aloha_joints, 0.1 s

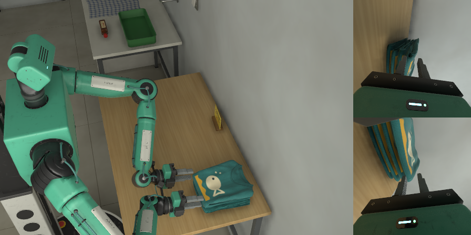R joints 50 55 -100 119 -38 -72 21, 563 -250 94, 98 -1 -21, 21 -1 98, 30. L joints 75 -6 -126 94 2 -100 36, 564 -109 95, 98 0 -21, 21 -1 98, 30. Torso joints 676. Base. Camera 265 -1108 1438, 18 70 -69, 96 -27 -3
[1.314, -0.113, -2.207, 1.635, 0.028, -1.752, 0.630, 0.28, 0.879, 0.965, -1.742, 2.077, -0.655, -1.259, 0.364, 0.27, 0.676, 0.000, 0.000, 0.000]

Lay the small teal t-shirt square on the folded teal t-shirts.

[1.315, -0.121, -2.216, 1.656, 0.034, -1.778, 0.640, 0.28, 0.872, 0.972, -1.755, 2.100, -0.670, -1.280, 0.366, 0.27, 0.675, 0.000, 0.000, 0.000]
